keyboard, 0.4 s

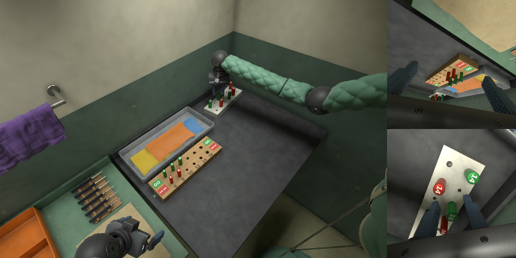R 115 734 967, 0 100 -1, -100 0 1, 40. L -182 668 209, 22 82 53, -93 0 37, 110. Base. Camera 854, -3 73 68, 100 4 0

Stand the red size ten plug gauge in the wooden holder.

R> d29 f8 w61
